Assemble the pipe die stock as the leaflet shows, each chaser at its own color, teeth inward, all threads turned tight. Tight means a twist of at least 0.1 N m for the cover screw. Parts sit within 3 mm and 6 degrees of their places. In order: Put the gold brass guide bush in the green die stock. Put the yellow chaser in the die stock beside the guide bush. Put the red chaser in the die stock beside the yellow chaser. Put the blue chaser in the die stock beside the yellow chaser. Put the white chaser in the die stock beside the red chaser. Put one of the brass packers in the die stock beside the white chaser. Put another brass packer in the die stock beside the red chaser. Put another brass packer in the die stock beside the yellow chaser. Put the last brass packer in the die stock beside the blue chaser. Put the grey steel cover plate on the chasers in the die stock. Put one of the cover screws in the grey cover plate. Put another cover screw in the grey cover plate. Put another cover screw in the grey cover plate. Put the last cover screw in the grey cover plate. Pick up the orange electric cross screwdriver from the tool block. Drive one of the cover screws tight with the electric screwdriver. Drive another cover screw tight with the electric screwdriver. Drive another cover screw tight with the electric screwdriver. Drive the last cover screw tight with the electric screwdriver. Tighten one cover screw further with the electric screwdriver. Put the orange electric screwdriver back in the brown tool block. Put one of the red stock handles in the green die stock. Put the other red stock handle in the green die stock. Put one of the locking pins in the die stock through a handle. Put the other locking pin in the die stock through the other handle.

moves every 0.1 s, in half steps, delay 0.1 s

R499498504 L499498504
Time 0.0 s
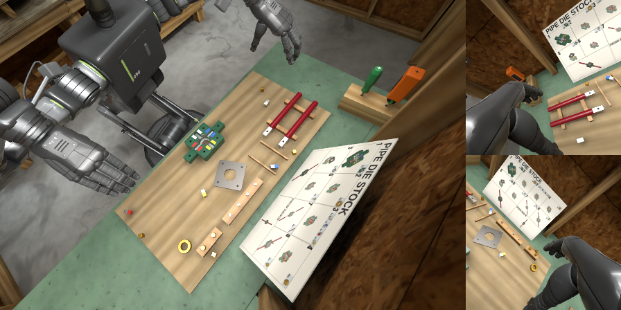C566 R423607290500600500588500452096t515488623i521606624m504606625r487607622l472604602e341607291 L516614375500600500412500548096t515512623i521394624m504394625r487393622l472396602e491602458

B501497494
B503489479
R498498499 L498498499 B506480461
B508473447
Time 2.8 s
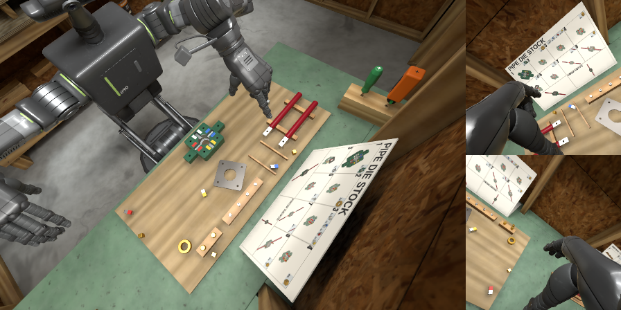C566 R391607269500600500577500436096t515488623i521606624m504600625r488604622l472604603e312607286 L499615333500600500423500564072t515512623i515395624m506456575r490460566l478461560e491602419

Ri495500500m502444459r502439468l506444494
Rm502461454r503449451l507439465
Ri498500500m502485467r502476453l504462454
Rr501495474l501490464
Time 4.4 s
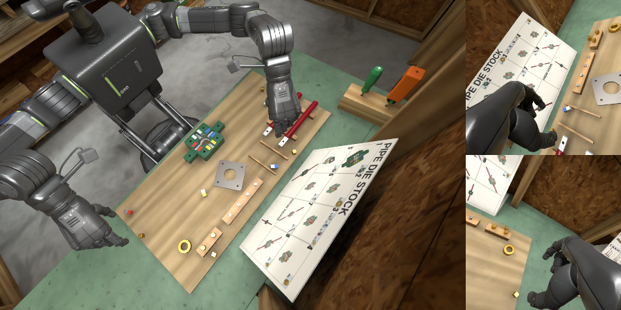C566 R420638260500600501556501417042t515508624i516586625m506544575r490540566l479539560e328608280 L519643330499600501490499599026t515482625i516426626m506456575r490460566l478461560e497624422

R587596472498526499500i499499500 L538568496498548499500t500497500
R584594472498524499500 L528550498498536499500t500497499i500507499m500500499r500500499
R576584475498522499500 L516528500498522499500t500499500i499501500r500500499
R565572479498520499500 Lt500499500r500499500
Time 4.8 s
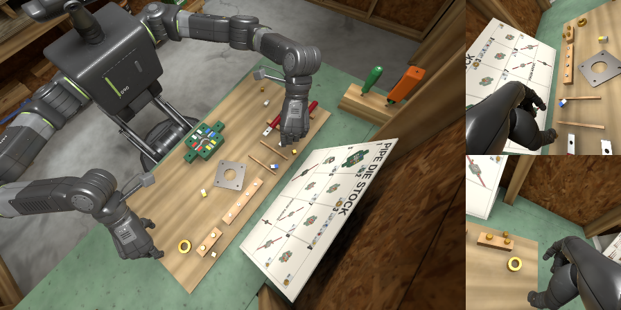C566 R436656254500600501543501410041t515508624i515585625m506544575r490540566l479539560e346610277 L525655329500600500516500599021t515479624i516430625m506456574r490460566l478461560e495629416

R549556486498516499500 Lm500500501r500500501
R535542490498512499500 Li500499500
R518526494
hold
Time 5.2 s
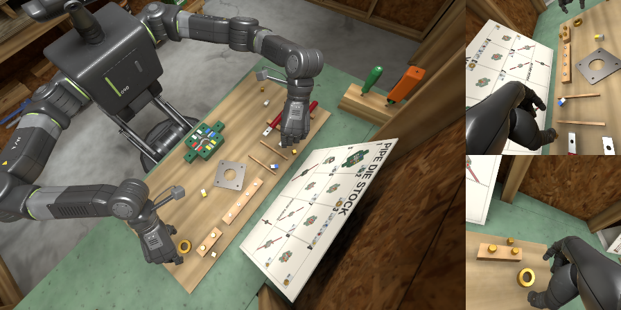C566 R444666251500600501535501406041t515508624i515585625m506544575r490540566l479539560e355613277 L525655329500600500517500599022t515479625i515428626m506456575r490460567l478461560e495629416

R499500502498502499500
hold
hold
hold
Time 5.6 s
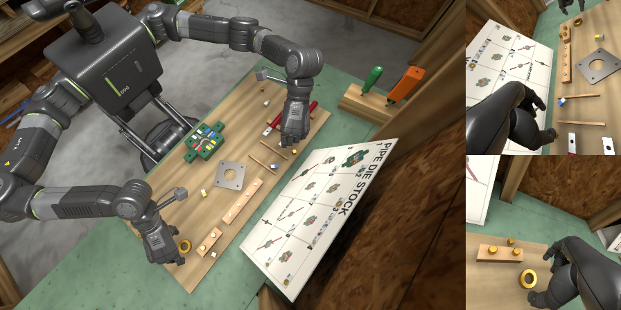C566 R444666251500600500534500406041t515508624i515585625m506544575r490540566l479539560e355613277 L525655329500600500517500599022t515479625i515428626m506456575r490460567l478461560e495629416

hold
hold
R499494502 L497496503
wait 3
R497514503t499504500i500495500
R497532503i500494500
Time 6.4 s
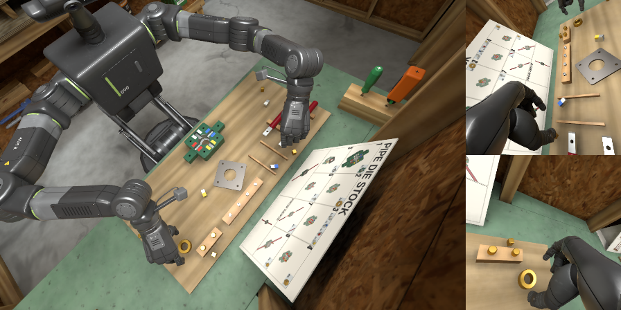C566 R444666251500600500534500406041t515508624i515585625m506544575r490540566l479539560e355614277 L525655329500600500517500599022t515479625i515428626m506456575r490460567l478461560e495629416

R496550502t500505500
R497554500499498502500t500504500i500495500
R499546502t500504500i500495500
R500534503t500503500i500495500e508512499
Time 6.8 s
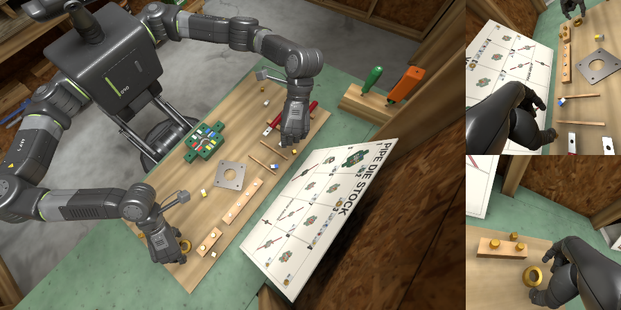C566 R443676251499600500535500406032t515514624i515578625m506544575r490540566l479539560e355618276 L525655329500600500517500599022t515479625i515428626m506456575r490460567l478461560e495629416

R500518503t500504500i500495500e507502501
Rt500504500i500495500
Rt500504500i500495500
Rt500504500i500495500
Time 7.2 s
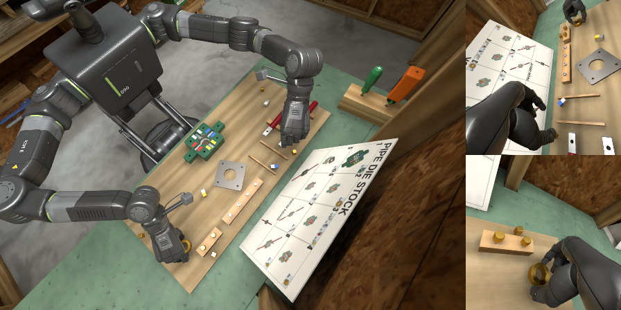C566 R444679251500600500535500406025t515518624i515573625m506544575r490540566l479539560e356618277 L525654329500600500517500599022t515479625i515428626m506456575r490460567l478461560e495628417

Rt500504500i500501500
Rt501500500i500499500
Rt501505499i501493499m500500499l500500499
Rt501511498i501487497m500500497r500500497l501500497
R499498502t501514497i502485496
Ri502486497m500500497r500500497
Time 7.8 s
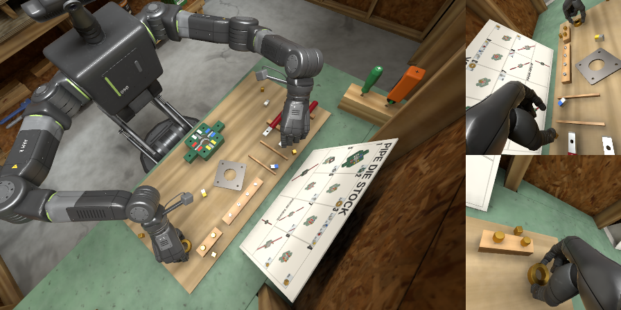C566 R444679251499600500535500406022t515521624i515570625m506544573r490540564l479539558e356618277 L525655329500600500517500599022t515479625i515428626m506456575r490460567l478461560e495629416

Rt501515497i502486497m500500497r500500497l501500497
Rm500500497
Rm500500497r500500497
Rm500500497r500501497l500500498
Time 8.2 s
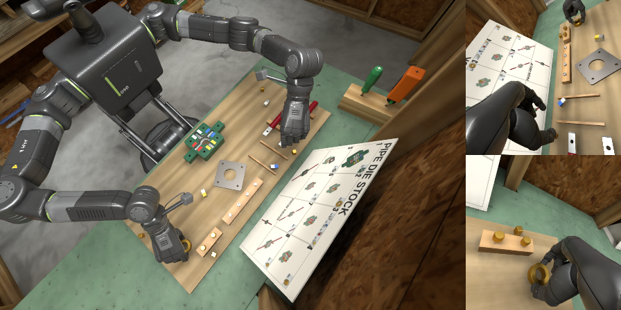C566 R444679251500600500535500406021t515521624i515570625m506544569r490540561l479539555e356618277 L525655329500600500517500599022t515479625i515428626m506456575r490460567l478461560e495629416

R499494502
R499476502m500500497r500501498l500501498
R499454504
R503432521501496498500m500500497r500501498
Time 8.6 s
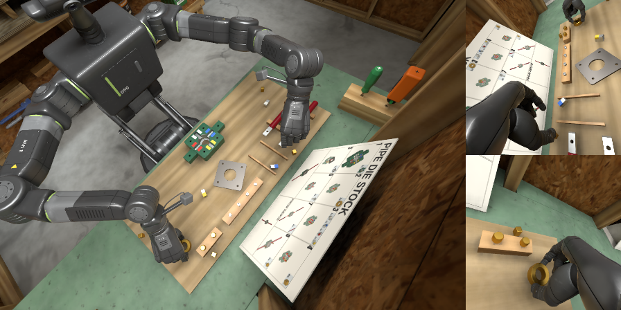C566 R443676251499600500535500406021t515521624i515570625m506544565r490541558l479540553e355616277 L525655329500600500517500599022t515479625i515428626m506456575r490460567l478461560e495629416

R505424544503490500500m500501498l500501499 L499496504
R511440580503484503500
R513462611503482503500
R518484631505480504500r499501499l500501499
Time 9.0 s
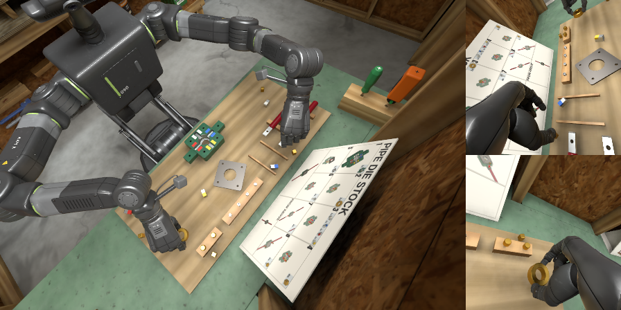C566 R445665264499600501543502410022t515521624i515570625m506545563r490541557l478541552e356612278 L525654329500600500517500599022t515479625i515428626m506456575r490460567l478461560e495628417

R518492633505480504500
R519496635506478502500e541482511
R516498635506478502500
R516496635505478504500
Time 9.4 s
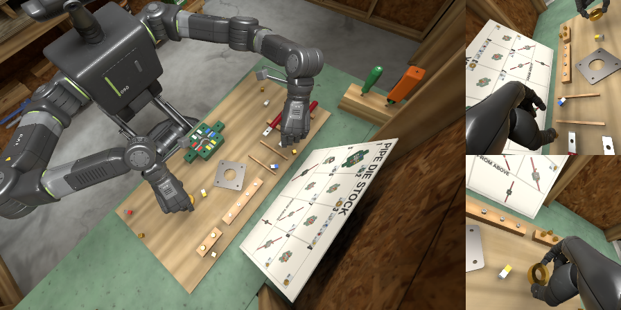C566 R449664290497600504555505416022t515521624i515570625m506545563r490542556l478542551e362608279 L525654329500600500517500599022t515479625i515428626m506456575r490460567l478461560e495628417

R515498636505478504500
R516498635505480504500
R516498632505480504500
R516498632505480504500
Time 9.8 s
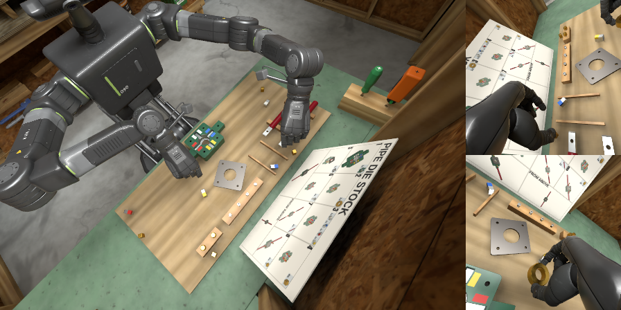C566 R452664315493600506566508425022t515521624i515570625m506545563r490542556l478542551e375606284 L525655329500600500517500599022t515479625i515428626m506456575r490460567l478461560e495628416

R516498626503480503500e574484539
R513504611503482503500
R510508590503484503500
R505516562503490503500
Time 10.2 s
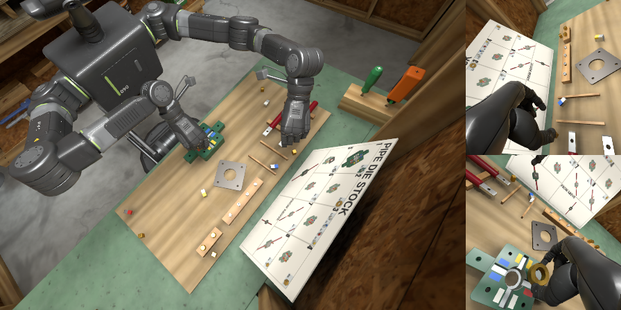C566 R454666337491599506574511434022t515521624i515570625m506545563r490542556l478542551e388604292 L525654330500600500517500599022t515479625i515428626m506456575r490460567l478461560e495628416

R504520535503494500500
R501514514
R498506506
hold
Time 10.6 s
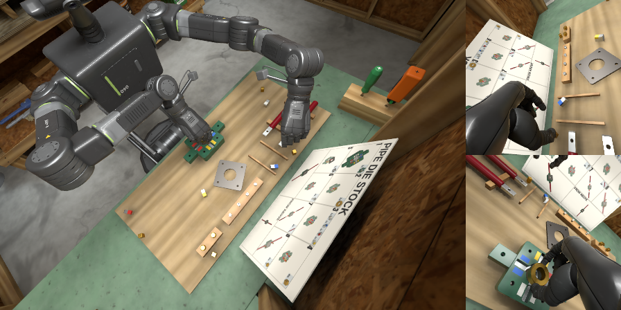C566 R455669342490599507576512436022t515521624i515570625m506545563r490542556l478542551e392606293 L525655329500600500517500599022t515479625i515428626m506456575r490460567l478461560e495628416

hold
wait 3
R497498497
hold
hold
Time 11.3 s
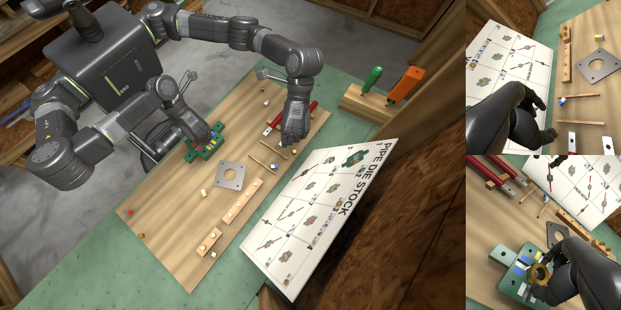C566 R455669342490599507576512436022t515521624i515570625m506545563r490542556l478542551e391606293 L525655329500600500517500599022t515479625i515428626m506456575r490460567l478461560e495628416

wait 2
R498502499
R500506497
R500508497499500502500
R498504499
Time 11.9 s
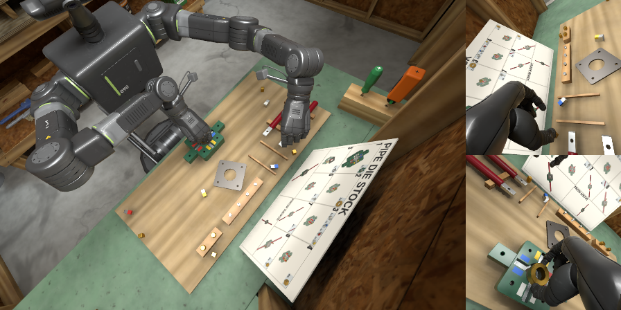C566 R455670341490599507576512436022t515521624i515570625m506545563r490542556l478542551e392606293 L525655329500600500517500599022t515479625i515428626m506456575r490460567l478461560e495628416

R501500498
R503498497
R500498497497500495500
R496500502491500489500
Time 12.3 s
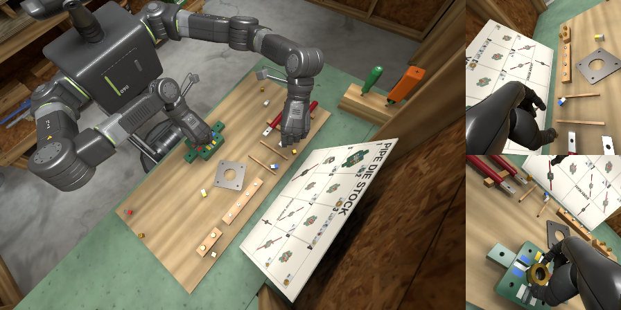C566 R456671341490599506576512436022t515521624i515570625m506545563r490542556l478542551e392607293 L525655329500600500517500599022t515479625i515428626m506456575r490460567l478461560e495628416

R492502503489500485500
R493504505489500485500
R495506503
R496504502
